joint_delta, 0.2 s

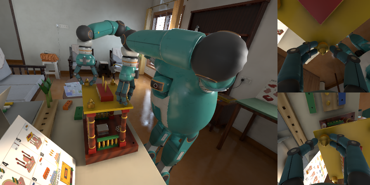R joints 126 49 -107 83 -58 77 59, 521 -120 297, 0 0 -100, -99 16 0, 30, tips 0 -24 145, 12 23 147, -12 24 147. L joints 109 61 -73 118 -72 90 -55, 373 113 296, 0 0 -100, -73 -69 0, 31, tips 0 24 146, 12 -24 146, -12 -24 146. Torso joints 470. Base. Camera 541 579 539, -40 -83 -38, -92 38 12

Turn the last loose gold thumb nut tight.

R471506547500468523231501t500500500i500500500m500499500 L523503469500508480780500t500500500i500499500m500501500 B500500500
